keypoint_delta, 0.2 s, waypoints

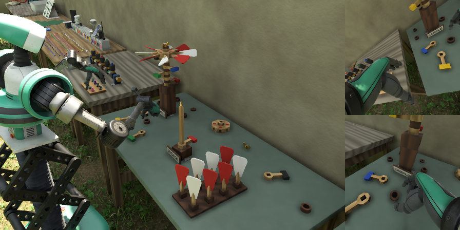R -165 821 1505, -34 87 35, 72 1 70, 36, tips 15 12 124, 15 82 125, 6 44 75, -10 40 66, -22 39 60. L -479 681 1635, 0 100 0, -72 0 -69, 96, tips 15 12 123, 21 -106 124, 4 -106 125, -12 -107 122, -28 -104 102. Base. Camera 1629, -1 48 88, 100 3 0

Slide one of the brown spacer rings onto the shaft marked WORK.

R500508501497499499504498506t500499500i500500500m500500500r500500500l500500500 L500500500
